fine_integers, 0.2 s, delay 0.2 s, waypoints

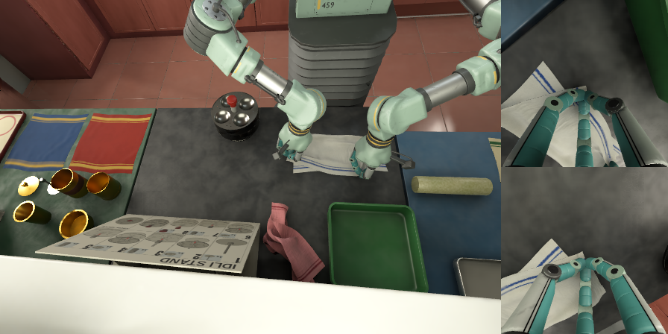R 487 -143 16, -1 -14 -99, -90 -42 7, 0, tips 0 -6 147, 6 6 149, -6 6 147. L 547 72 17, 14 -1 -99, 99 -6 14, 0, tips 0 6 148, 8 -2 148, -7 -5 147. Base. Camera 894 -147 751, -43 -14 -89, -9 99 -12
48729,-14345,1586,25465,-16103,1057,0,0,-609,14675,600,565,14855,-605,561,14695,54683,7218,1671,22130,20750,1474,0,0,563,14814,751,-205,14778,-694,-495,14727,0,0,0

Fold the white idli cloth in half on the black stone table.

48531,-14403,1409,25431,-16136,1029,2923,0,1694,13156,-2309,-1308,12301,2133,-1164,12434,54513,7235,1355,22188,20769,1403,3047,0,-2021,13126,-2333,1287,12383,2031,1155,12550,-9,-49,-1
